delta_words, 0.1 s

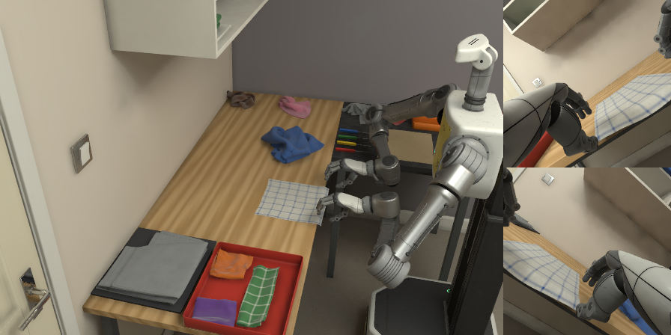R 336 1150 1747, -60 78 15, -76 -62 19, 43, tips 14 21 134, 25 80 135, 6 80 136, -11 81 131. L 282 1151 1528, -60 79 15, 76 62 -19, 44, tips 14 -21 134, 25 -81 135, 7 -81 135, -11 -81 132. Base. Camera 1195, 0 53 85, 100 0 0

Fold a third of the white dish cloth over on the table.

R right 2 down 9 near 1 tipaway 1 tipleft 4 open 6t499498500i500502500m500502500r500502500 L right 1 down 9 near 1 tipaway 1 tipleft 4 open 4t499502500i500498500m500498500r500498500 B500500500
